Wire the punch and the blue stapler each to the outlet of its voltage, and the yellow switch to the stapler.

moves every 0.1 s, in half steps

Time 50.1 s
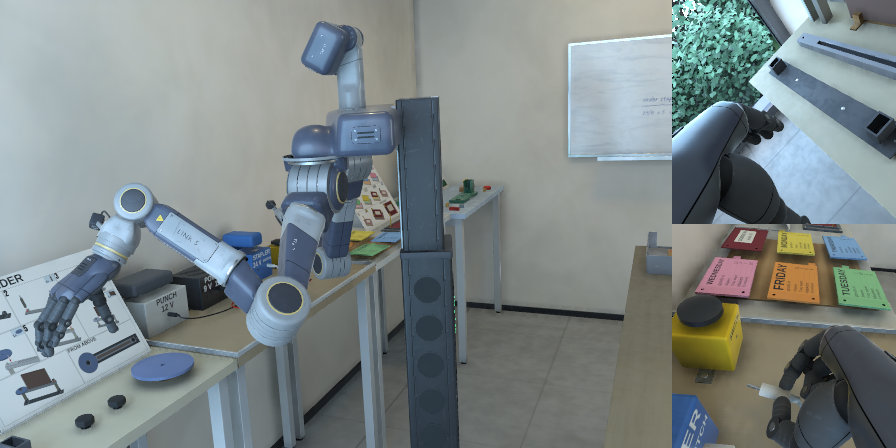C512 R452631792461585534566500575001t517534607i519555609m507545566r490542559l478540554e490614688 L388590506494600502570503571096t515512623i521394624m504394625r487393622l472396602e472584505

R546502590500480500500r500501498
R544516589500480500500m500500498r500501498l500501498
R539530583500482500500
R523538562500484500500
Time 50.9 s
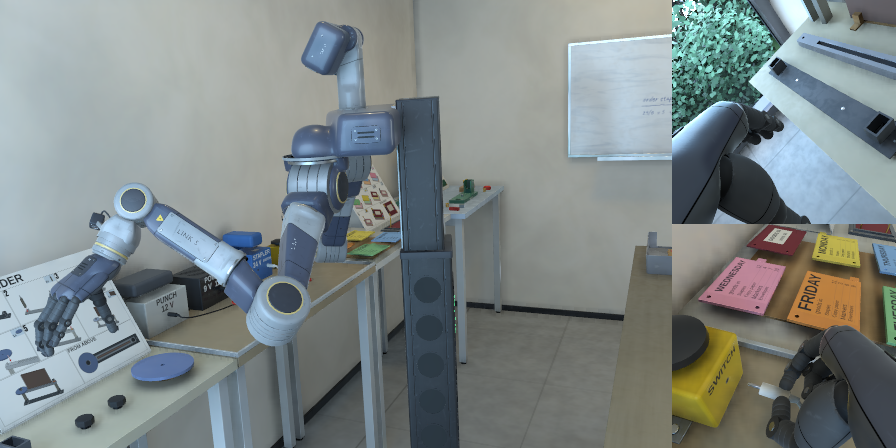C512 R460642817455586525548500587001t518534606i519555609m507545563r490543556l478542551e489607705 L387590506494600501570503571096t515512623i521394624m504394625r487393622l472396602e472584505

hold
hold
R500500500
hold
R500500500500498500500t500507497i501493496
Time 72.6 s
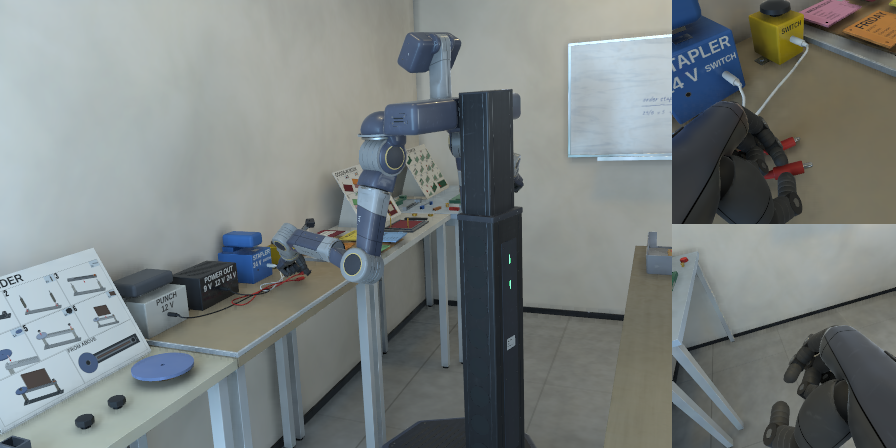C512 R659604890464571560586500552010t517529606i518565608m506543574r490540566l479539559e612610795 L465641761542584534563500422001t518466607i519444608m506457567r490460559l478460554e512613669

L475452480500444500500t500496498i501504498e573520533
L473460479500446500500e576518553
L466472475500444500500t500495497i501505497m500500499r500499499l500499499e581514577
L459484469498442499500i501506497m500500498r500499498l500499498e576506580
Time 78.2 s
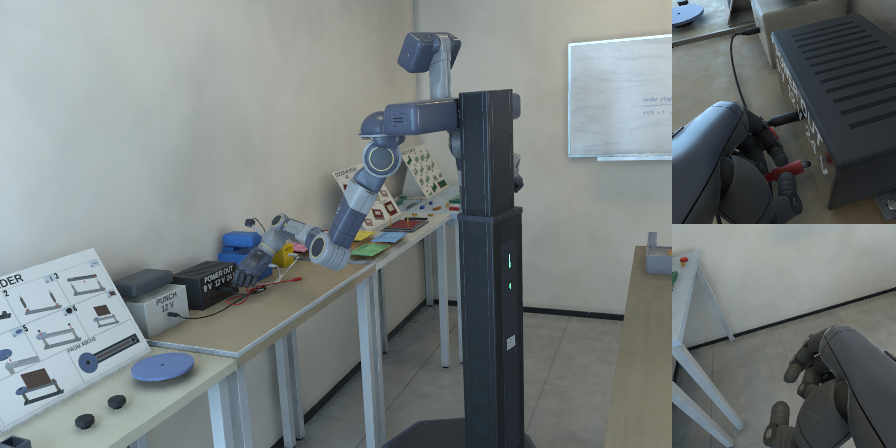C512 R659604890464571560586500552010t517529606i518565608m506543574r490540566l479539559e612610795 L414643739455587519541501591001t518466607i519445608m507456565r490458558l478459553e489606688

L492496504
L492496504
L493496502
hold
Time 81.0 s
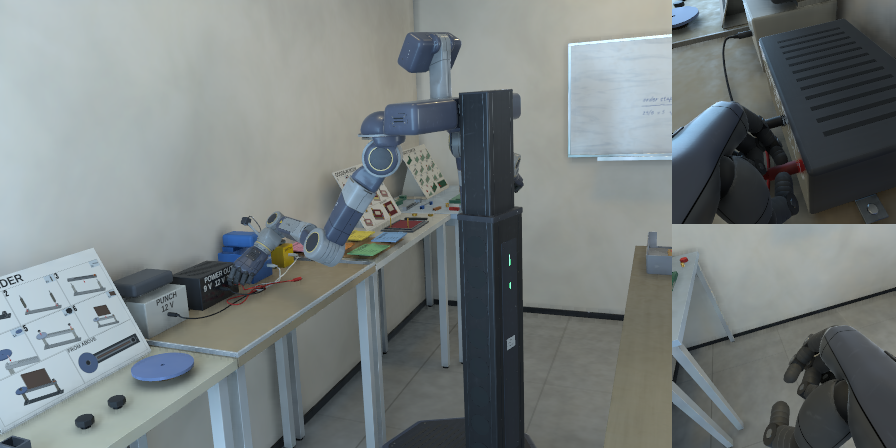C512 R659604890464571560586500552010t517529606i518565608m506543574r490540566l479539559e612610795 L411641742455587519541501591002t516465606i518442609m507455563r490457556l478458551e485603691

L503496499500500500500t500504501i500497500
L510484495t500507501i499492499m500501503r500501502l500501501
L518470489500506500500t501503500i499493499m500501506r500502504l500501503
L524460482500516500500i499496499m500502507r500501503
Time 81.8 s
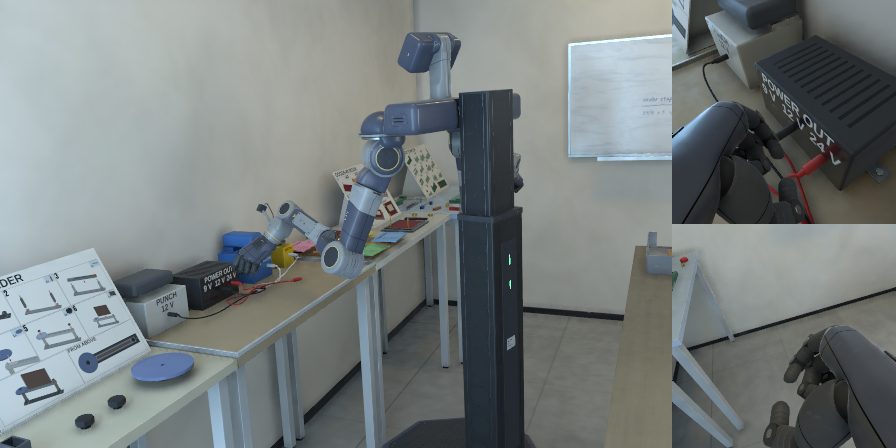C512 R659604890464571560586500552010t517529606i518565608m506543574r490540566l479539559e612610795 L420631738465587534568499573010t517471606i517435608m507457573r490459565l478460557e498610677

L539494516502560501500m500500501l500500502e566522468
L540502527502560501500e561516479
L539504531504558501500l501501501e552512482
L537504530504556501500
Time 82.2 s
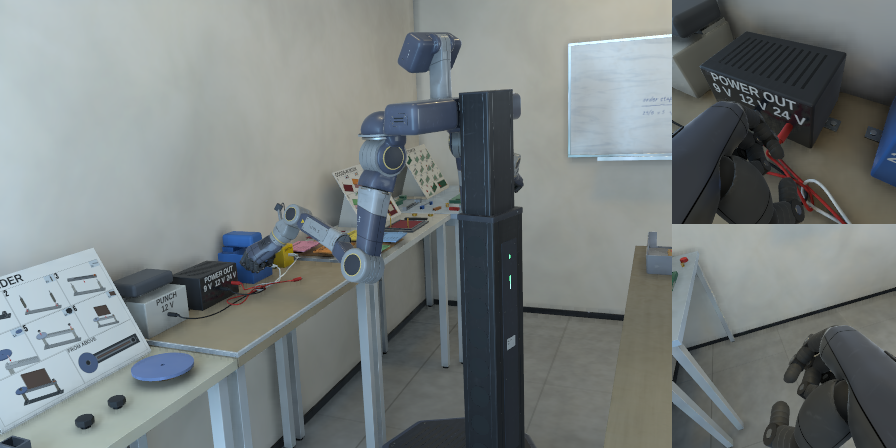C512 R659604890464571560586500552010t517529606i518565608m506543574r490540566l479539559e612610795 L431630745485586549595499531010t517471607i517435608m507457574r490460566l479461559e511614672

L537504530502556501500
L539504531502558501500e502494473
L538506533503560499500e482484463
L538506533503560499500e465478458
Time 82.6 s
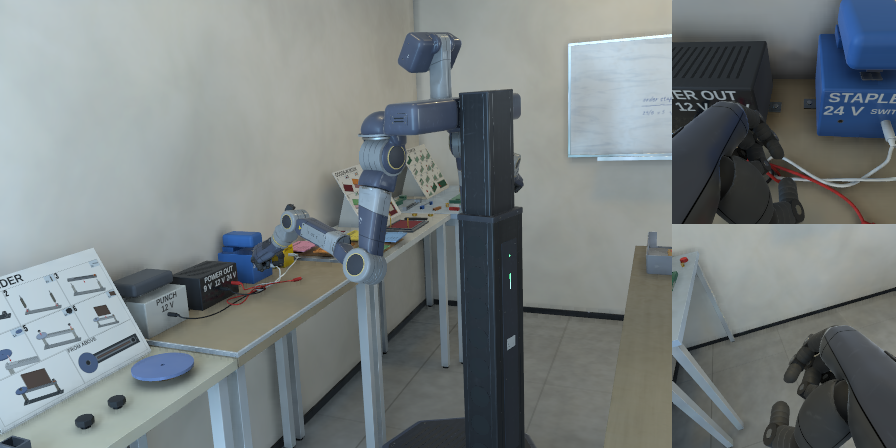C512 R659604890464571560586500552010t517529606i518565608m506543574r490540566l479539559e612610795 L440631753508585552599499488010t517471607i517435608m507457574r490460566l479461559e512613666

L540506533504560501500e450470457
L540506533504560501500e440466463
L537514535503560499500e438464477
L536528534503556499500e440468490
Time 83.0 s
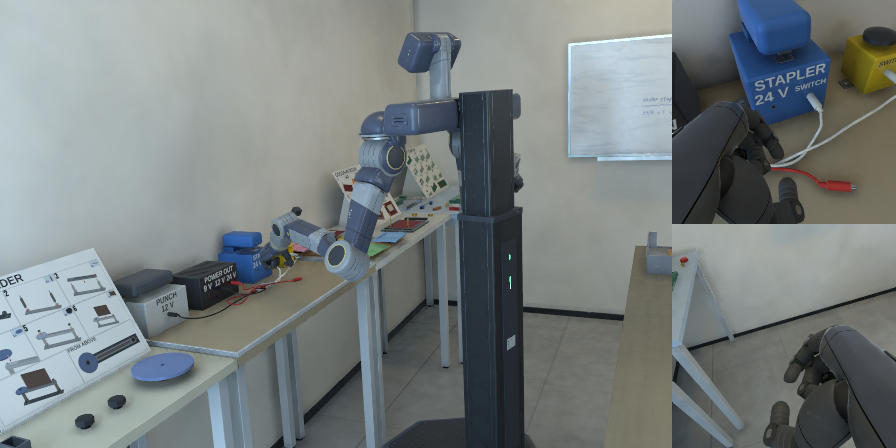C512 R659604890464571560586500552010t517529606i518565608m506543574r490540566l479539559e612610795 L449634760530584545584499446010t517471607i517435608m507457574r490460566l479461559e501606659

L527536527502544501500
L517536518502530501500
L510524509502516501500
L504510501500506500500
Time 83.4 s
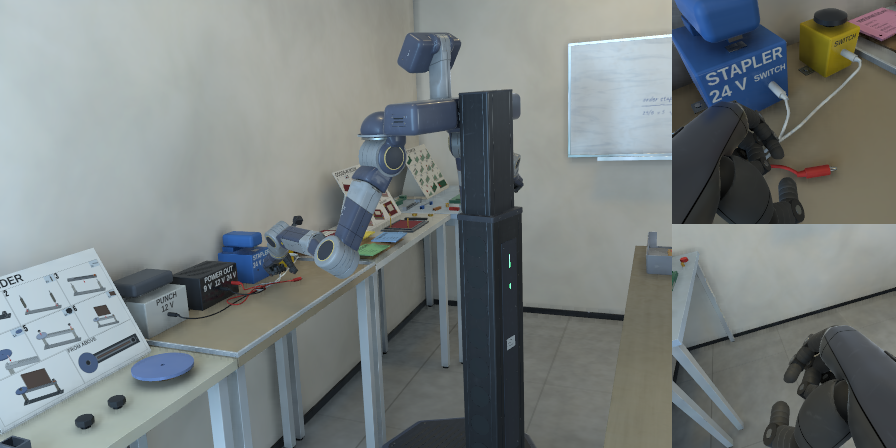C512 R659604890464571560586500552010t517529606i518565608m506543574r490540566l479539559e612610795 L452641764537584540572500431010t517471607i517435608m507457574r490460566l479461559e494603659

hold
hold
hold
L503504503500504500500
L507512511500508500500
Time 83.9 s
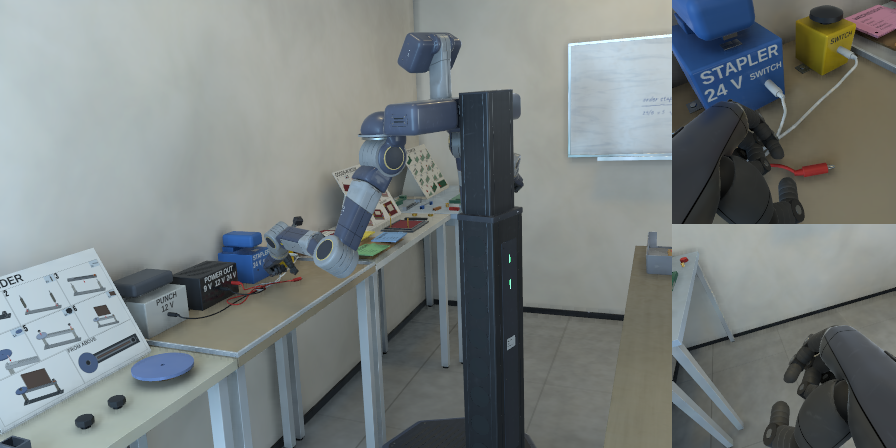C512 R659604890464571560586500552010t517529606i518565608m506543574r490540566l479539559e612610795 L453642764539584538571500429010t517471607i517435608m507457574r490460566l479461559e494603660

L511522520500512500500
L515530526502516501500
L516532524502514501500
L513528519500510500500
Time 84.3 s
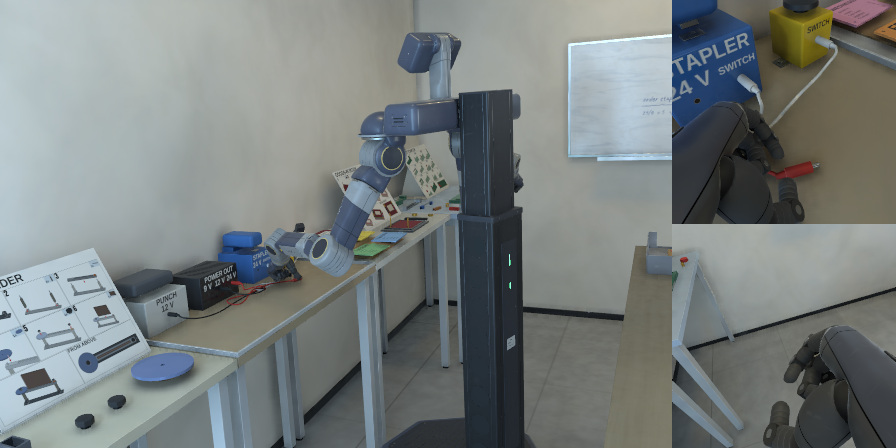C512 R659604890464571560586500552010t517529606i518565608m506543574r490540566l479539559e612610795 L456648770542584535563500422010t517471607i517435608m507457574r490460566l479461559e491603664

L510520509500506500500
L506514502
L503510499
L501508498
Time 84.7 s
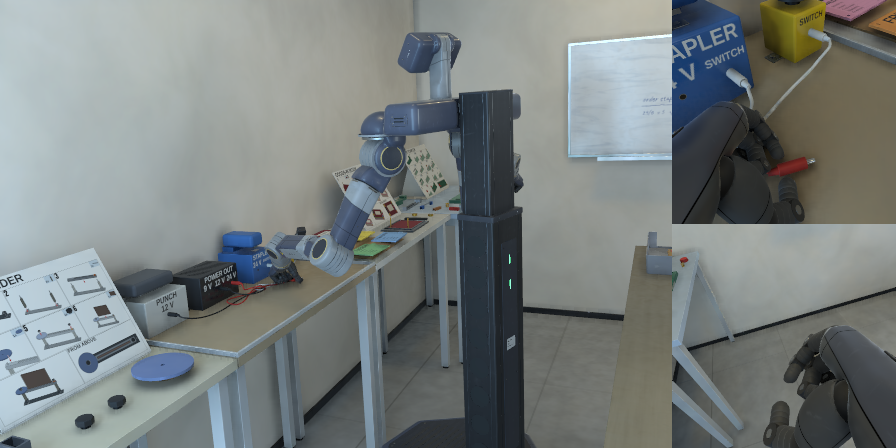C512 R659604890464571560586500552010t517529606i518565608m506543574r490540566l479539559e612610795 L457651771543584534562500421010t517471607i517435608m507457574r490460566l479461559e491604666

hold
hold
L503504499t500496500i500504500
Lt500495500i500505500
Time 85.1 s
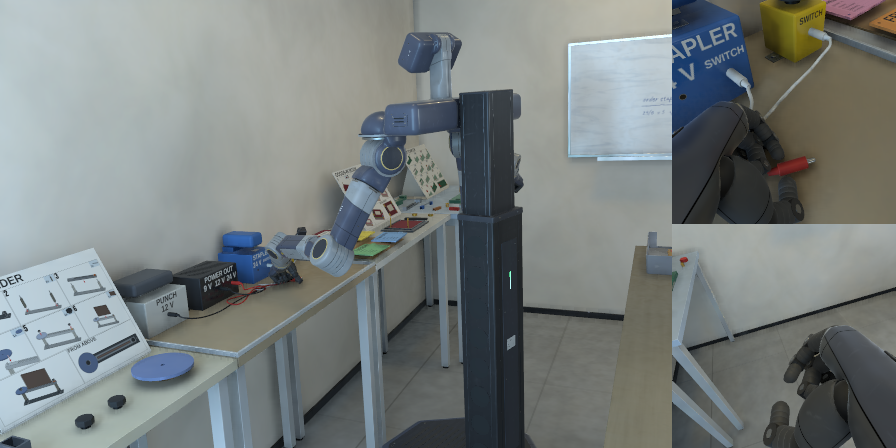C512 R659604890464571560586500552010t517529606i518565608m506543574r490540566l479539559e612610795 L457651771542584534562501421007t517469607i518437608m507457574r490460566l479461559e491604666

hold
Li500505500
Lt500499500i500505500
Lt500499500i500505500
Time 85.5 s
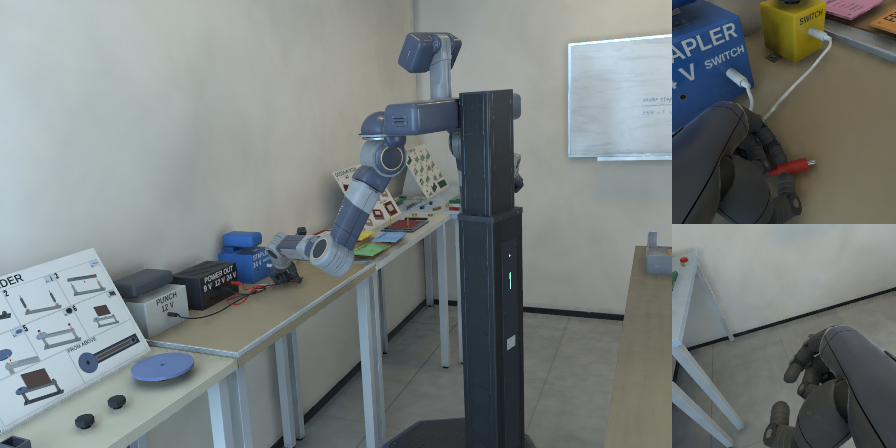C512 R659604890464571560586500552010t517529606i518565608m506543574r490540566l479539559e612610795 L457651771542584534562501421001t517466607i518442608m507457574r490460566l479461559e491604666

Lt500501499i500501499
Lt501498498i501504498m500500499r500500499l500500499
Lt501495497i501506497m500500497r500500497l500500497
hold
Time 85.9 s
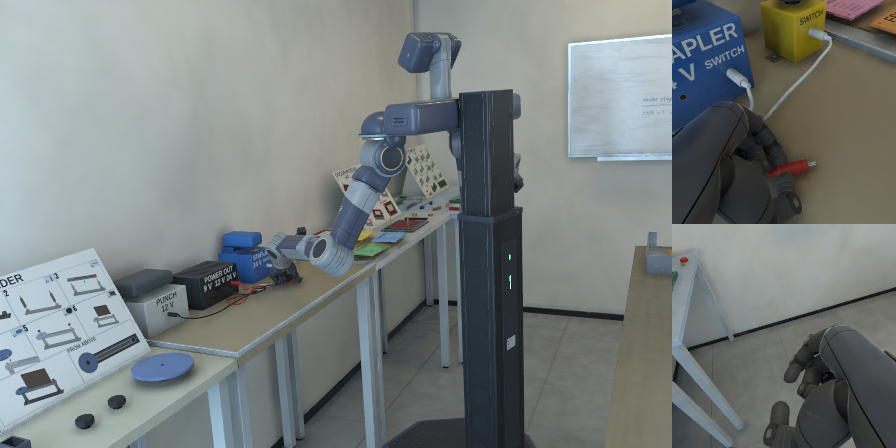C512 R659604890464571560586500552010t517529606i518565608m506543574r490540566l479539559e612610795 L456651771542584534562501421000t518466606i519444608m507457572r490460564l479461558e491604666

Lm500500497r500500497
L503494497501496498500t500494498m500500497r500500497l501499497
L503482497501490498500m500500497e503498490
L501470496501480496500i501506498m500500497r500500497
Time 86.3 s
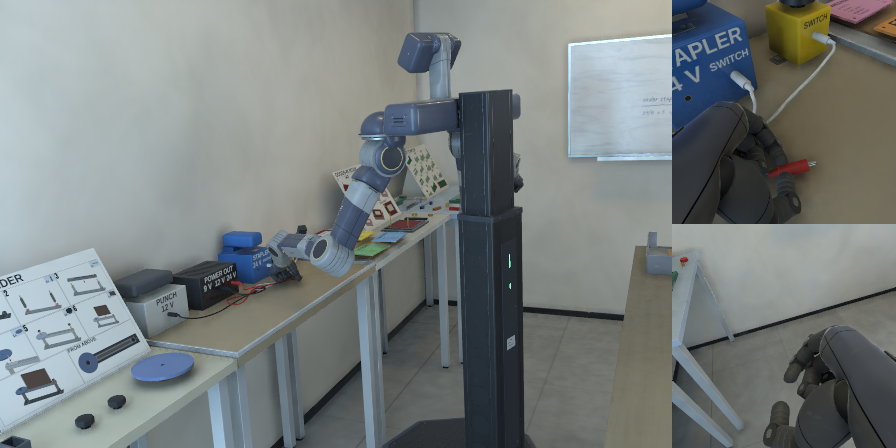C512 R659604890464571560586500552010t517529606i518565608m506543574r490540566l479539559e612610795 L457648771541584536566500425000t517465606i519444608m507457568r490460561l479460554e491604665

L497462495499470496500i501506497m500500497r500500497l500500498
L494472494499458496500
L489484495501450496500m500500497r500499498l500499498
L487490496502444494500
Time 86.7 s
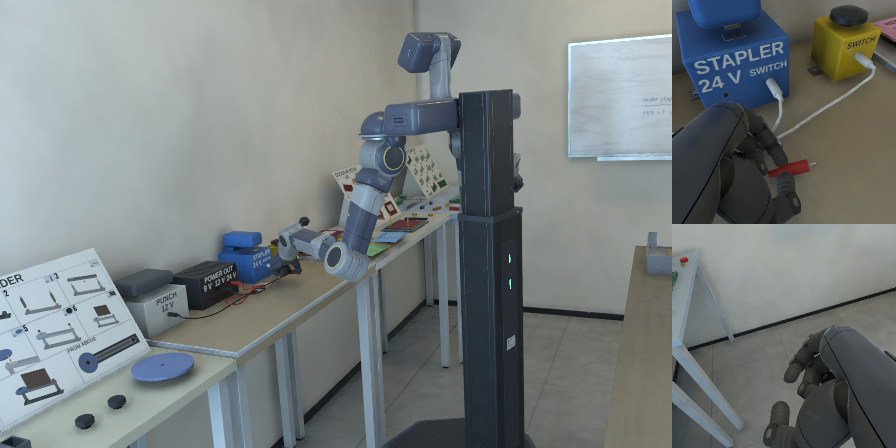C512 R659604890464571560586500552010t517529606i518565608m506543574r490540566l479539559e612610795 L454643770530583548587498450000t517465606i519444608m507457565r491460558l479460552e500608665

L483490495500442494500
L483492495499442496500m500499498r499499499l500499499
L485494495499444497500
L487494496499446496500
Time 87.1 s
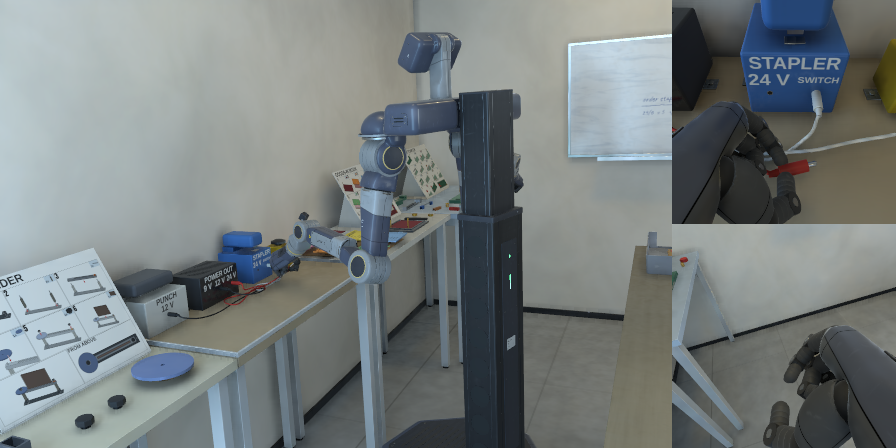C512 R659604890464571560586500552010t517529606i518565608m506543574r490540566l479539559e612610795 L450642770510582557599494490001t517465606i519444608m507456563r490459557l478458551e516615675

L487494494499446496500m500499500r500499499e502504526
L487494496499442496500e475498520
L484492497499440496500e453492523
L484492497499442496500e443488528
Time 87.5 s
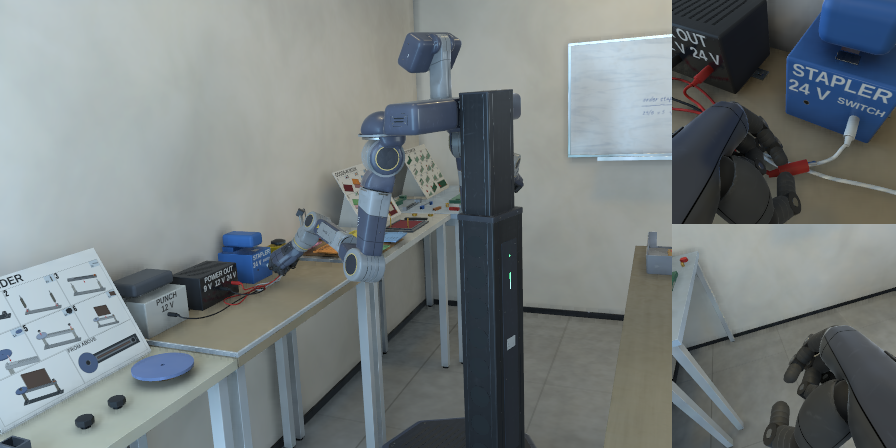C512 R659604890464571560586500552010t517529606i518565608m506543574r490540566l479539559e612610795 L446640770489582556594491533001t517465606i519444608m507455563r490458556l478458551e512615680

L484492497499444496500e439484535
L484492497499442496500e435480547
L484490499501440496500e438476558
L485490500501442496500e447474563
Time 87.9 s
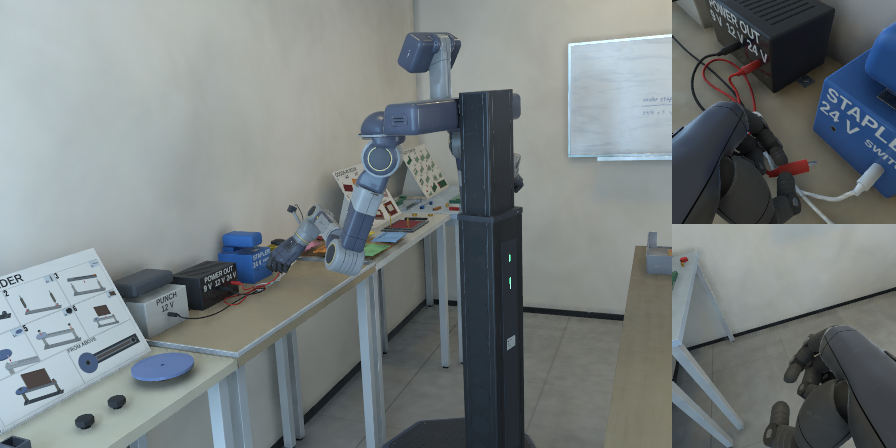C512 R659604890464571560586500552010t517529606i518565608m506543574r490540566l479539559e612610795 L442639769469583546571488569001t517465606i519444608m507455563r490458556l478458551e499611689

L485494502499446496500
L482504505499452496500
L481514507501460496500
L484516505501474496500
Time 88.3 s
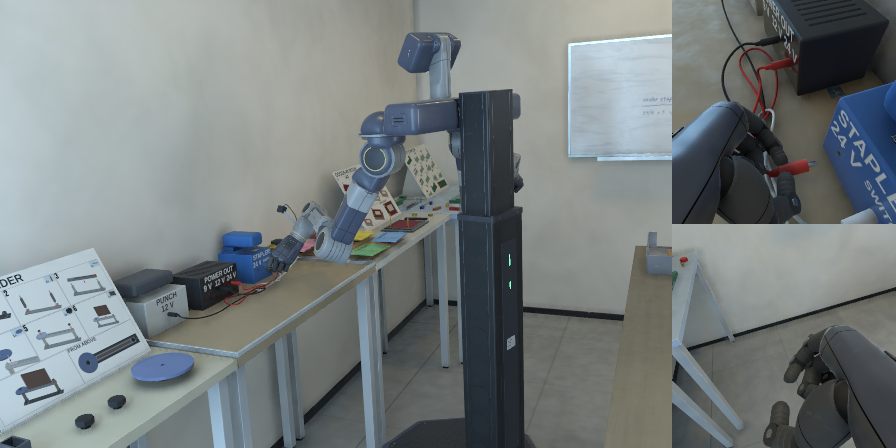C512 R659604890464571560586500552010t517529606i518565608m506543574r490540566l479539559e612610795 L438640770458584535546487588001t517465606i519444608m507455563r490458556l478458551e492606703

L489512503501486498500
hold
L499502497
L501500498500500500500
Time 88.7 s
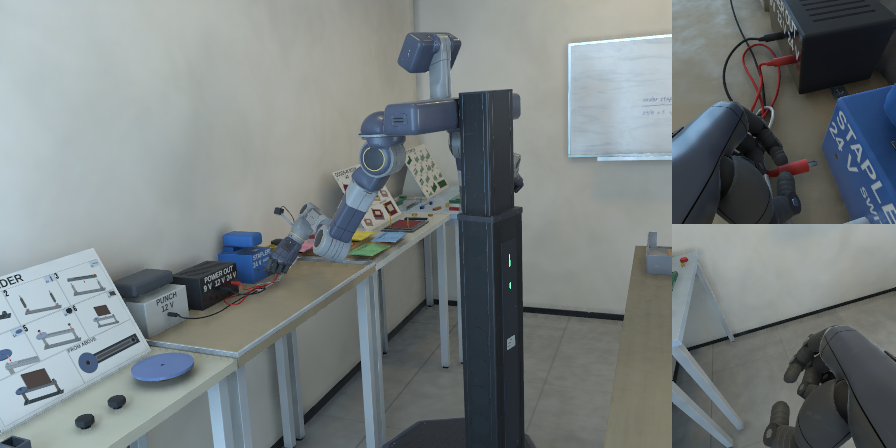C512 R659604890464571560586500552010t517529606i518565608m506543574r490540566l479539559e612610795 L436642771456584532540486591001t517465606i519444608m507455563r490458556l478458551e491605706

hold
Lt501493497i502507496r500499500
L496498499t501491495i502509495
L491498501t501490495
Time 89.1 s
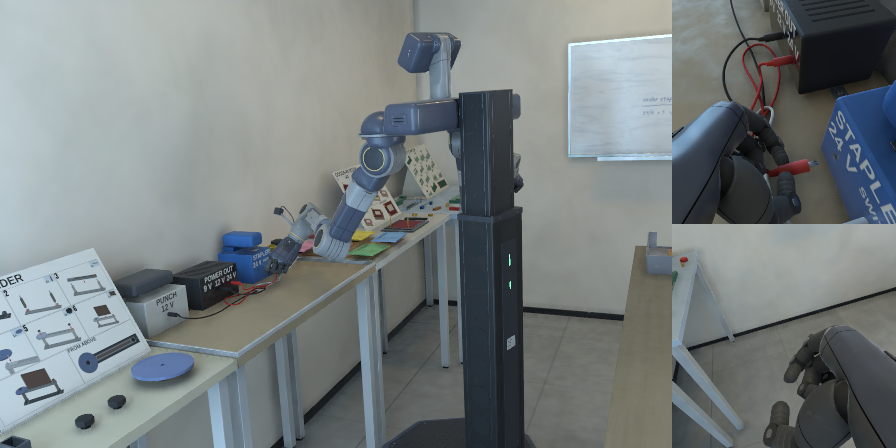C512 R659604890464571560586500552010t517529606i518565608m506543574r490540566l479539559e612610795 L436642771456584532540486591001t518465606i519444608m507455563r490457556l478458551e491604706

L486500504500498500500t501491496
L486500506t500494498i500506497
L486500506500498500500t500495498i500505497
L486498504
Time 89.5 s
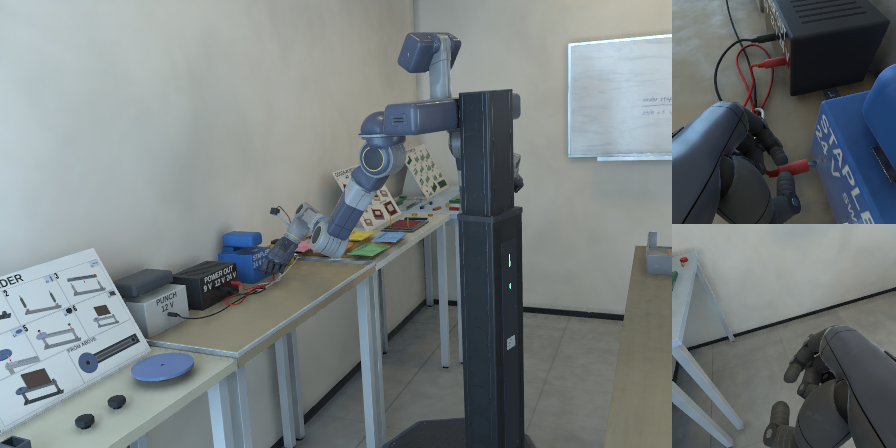C512 R659604890464571560586500552010t517529606i518565608m506543574r490540566l479539559e612610795 L433642773456584531539487591001t517465607i518444608m507455563r490457556l478458551e489603708

L489498503
L491498501
L493498502
hold
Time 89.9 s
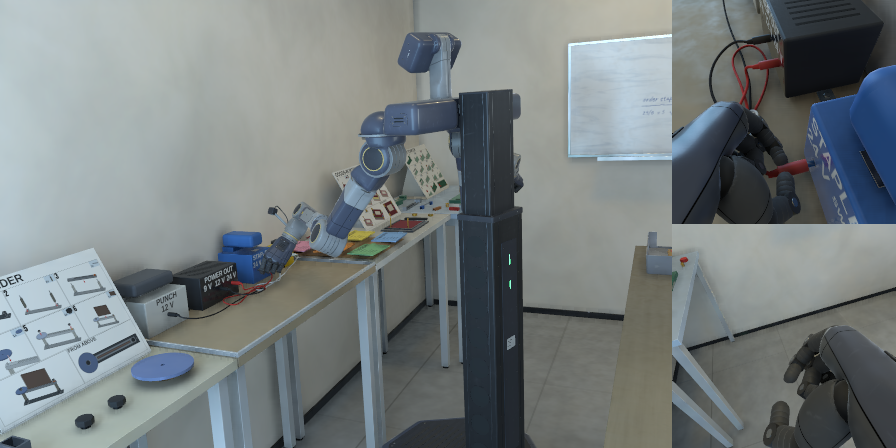C512 R659604890464571560586500552010t517529606i518565608m506543574r490540566l479539559e612610795 L431642773456584531539487591001t517465606i518444608m507455563r490457556l478458551e488601710

L496498501t501495497
Lt501494497i501507497
Lt502493497i502508496
Lt502492496
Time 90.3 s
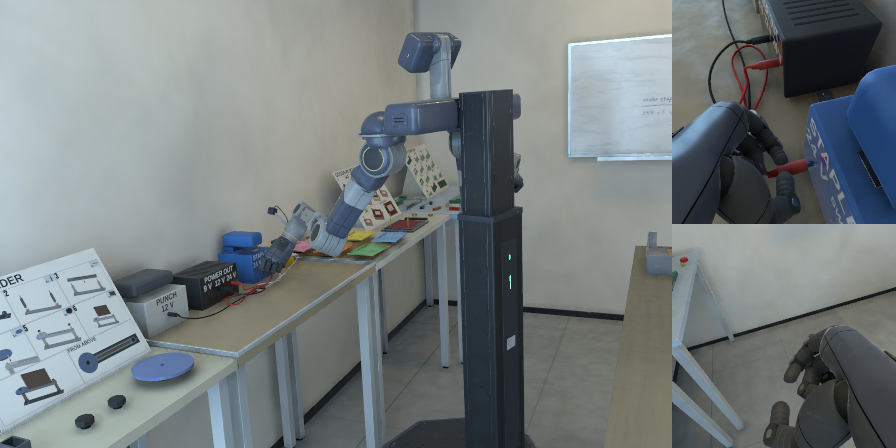C512 R659604890464571560586500552010t517529606i518565608m506543574r490540566l479539559e612610795 L431641774456584531539487591001t517465606i519444608m507455563r490457556l478458551e488601710

Lt502489495i502511494
L496498501t503482490i503517488m500501501l500500501
L493498502t503478486i504521484
L491498503t504478486
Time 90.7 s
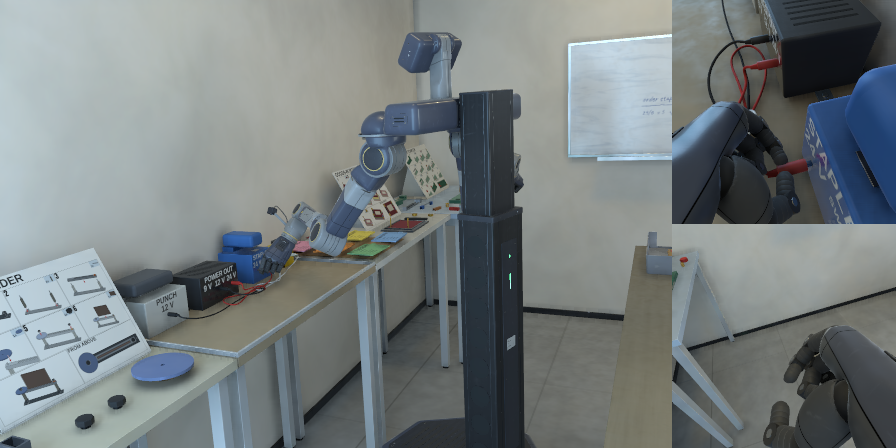C512 R659604890464571560586500552010t517529606i518565608m506543574r490540566l479539559e612610795 L431641774456584531539487591000t517465606i519444609m507456564r490457556l478458552e488601710

L490498505i505521484m500499499l500500499
L487496507
L487496508
L485496508
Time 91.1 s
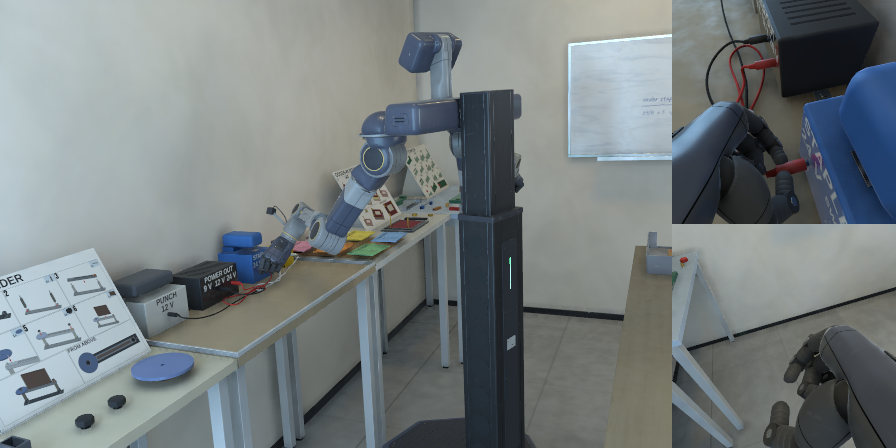C512 R659604890464571560586500552010t517529606i518565608m506543574r490540566l479539559e612610795 L430642774456585531538487591000t516464606i518444609m507455563r490457556l478458551e488600711

L482494509
L487494508
L486494510
hold
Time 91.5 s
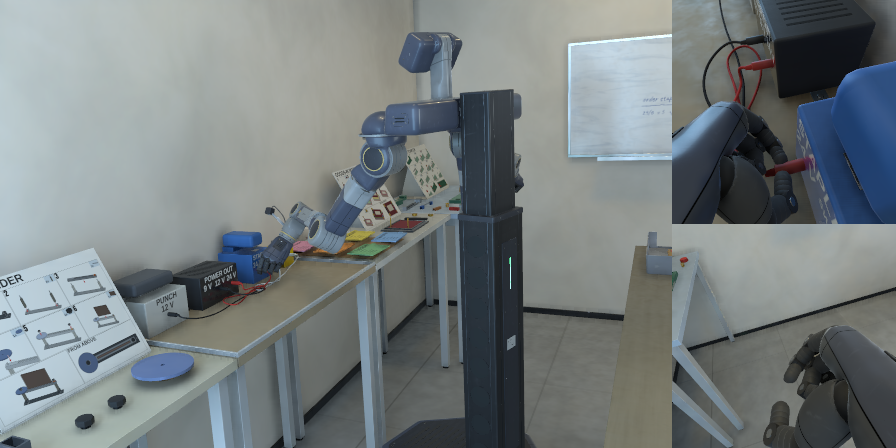C512 R659604890464571560586500552010t517529606i518565608m506543574r490540566l479539559e612610795 L429642775456585530538487592000t515464605i518443609m507455563r490457556l478458551e487599712

hold
L487494508
hold
Lt504484491i504517489
L492494504t501494497i501507497
L500494500t500501500i500499500
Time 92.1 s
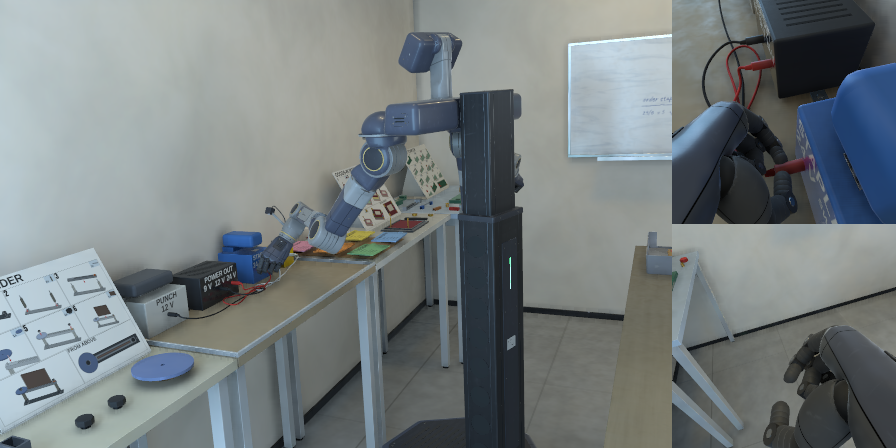C512 R659604890464571560586500552010t517529606i518565608m506543574r490540566l479539559e612610795 L429641775456584531538487591000t515464606i518443609m507455563r490457556l478458551e487600712

L500496500t501503500i500498500
L501496498t501504501i500497500
L506486495t500505500i500497499e493496496
L513474492t500505501i499493499m500501505r500501502l501501504
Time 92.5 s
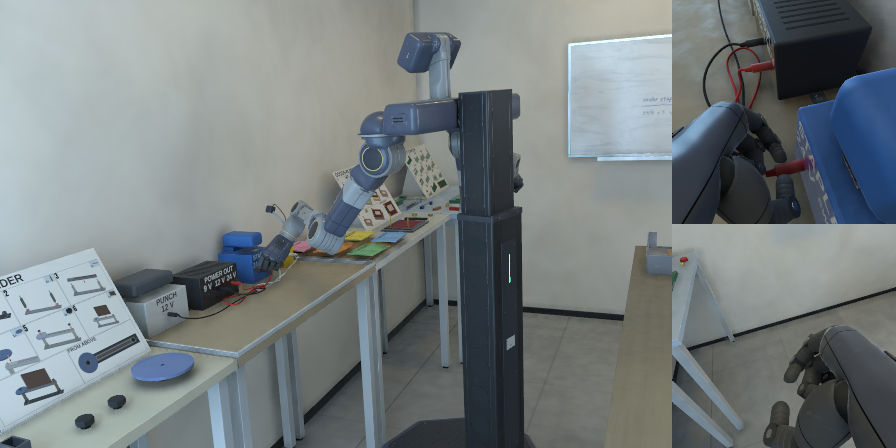C512 R659604890464571560586500552010t517529606i518565608m506543574r490540566l479539559e612610795 L430639775456584531539487591006t516468606i518439609m507455563r490457556l478458551e487600711

L526458483t501503500i499495499m500502507r500502506l500501503
L543446476i500498499m500502507r500501505l501502506
L558436470501500503500m499500506l500500503
L566432464504500508500t501501500m499500505r500500502l500500503
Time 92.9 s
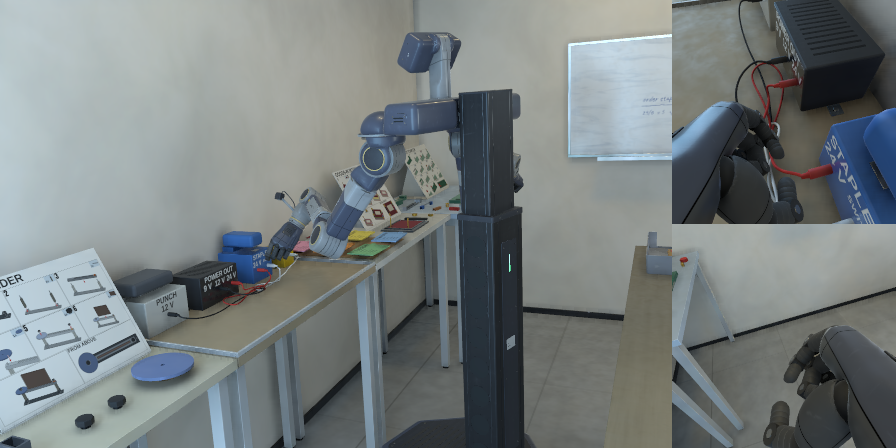C512 R659604890464571560586500552010t517529606i518565608m506543574r490540566l479539559e612610795 L440627770455583532539486591009t517470606i518435608m506457572r490458562l478460556e488602707

L565434466507500511500r500500502l500500502e533526483
L559438470508500515500e573540500
L559436470509500518500r500500502e608548510
L565432466508498521500l501500501e614540510
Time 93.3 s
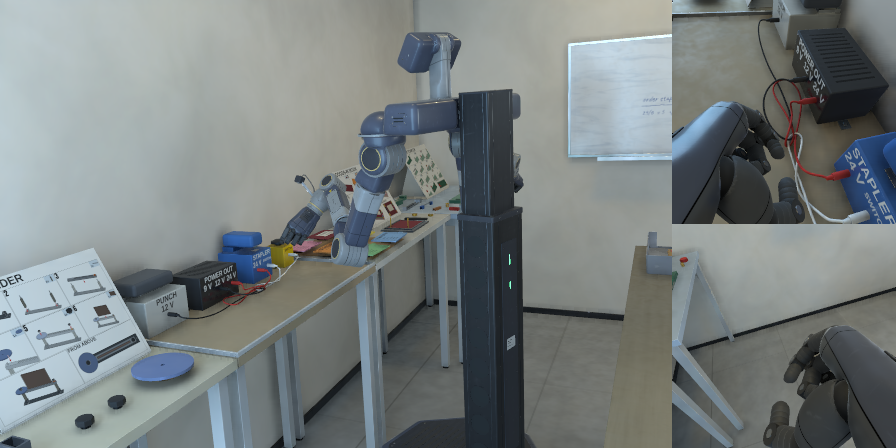C512 R659604890464571560586500552010t517529606i518565608m506543574r490540566l479539559e612610795 L451614765448577537541485590010t517471606i518435608m506457574r490459564l478460558e503611706

L557438465508498521500e591526505
L540456473506498514500r500501501e561514500
L520474483503498509500l500501501e534506500
L507490492r500501501
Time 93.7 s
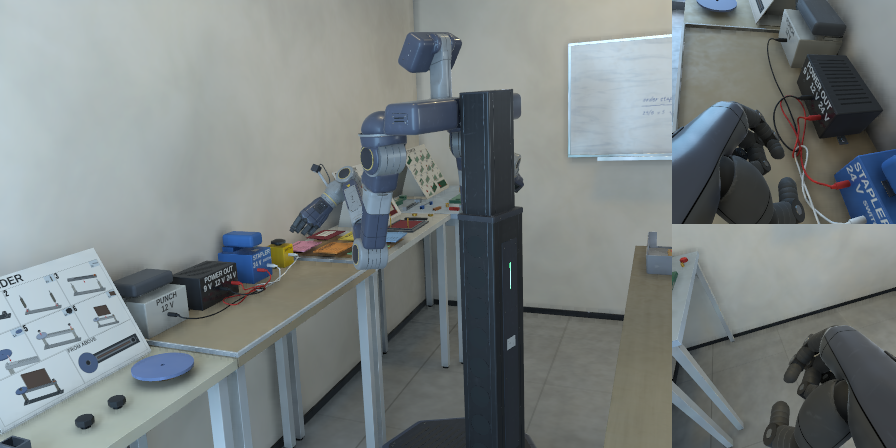C512 R659604890464571560586500552010t517529606i518565608m506543574r490540566l479539559e612610795 L460604759439568540542485590010t517471606i518435608m506457574r490460565l479461559e517614706

hold
hold
hold
hold
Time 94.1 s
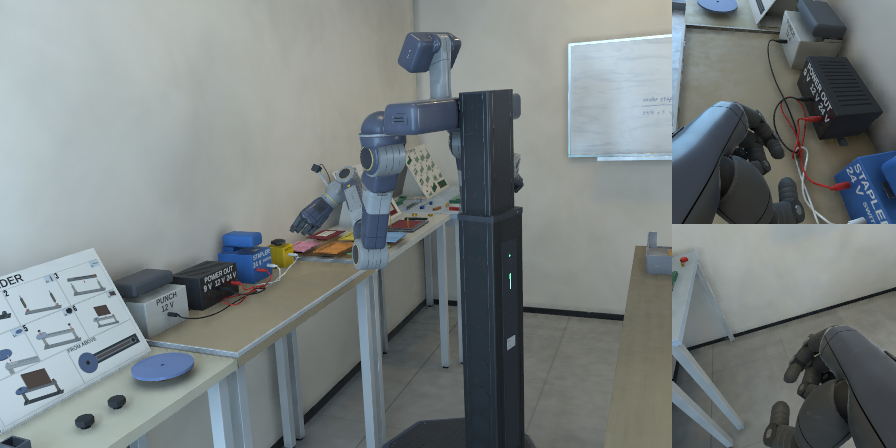C512 R659604890464571560586500552010t517529606i518565608m506543574r490540566l479539559e612610795 L460604759438568539542486590010t517471606i518435608m506457574r490460566l479461560e518614706

hold
hold
hold
hold
